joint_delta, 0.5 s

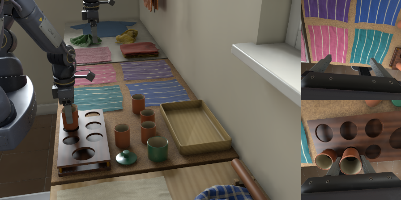R joints -4 25 12 133 -44 37 54, 315 -147 92, 0 0 -100, 0 -100 0, 54. L joints 1 15 -1 98 -21 68 6, 435 286 244, 0 0 -100, 0 -100 0, 110. Torso joints 525. Base. Camera 399 -1222 676, 17 88 -45, 98 -19 -1

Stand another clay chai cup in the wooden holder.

R492524481504470474524497 B500500500
